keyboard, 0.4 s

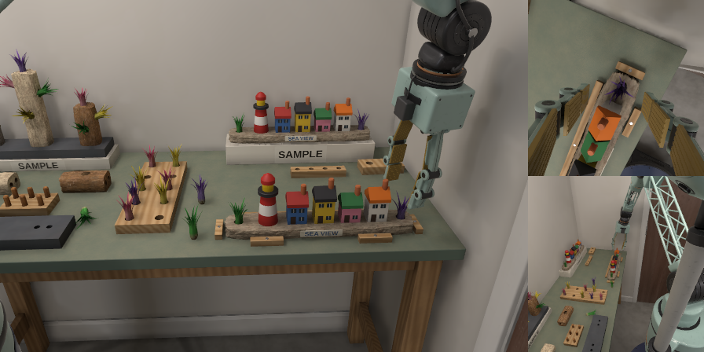R 295 433 789, -4 98 17, 29 17 -94, 84. Base. Camera 544, 0 46 89, 100 1 0

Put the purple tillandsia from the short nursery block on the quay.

> a37 r72 s11 k2 q3
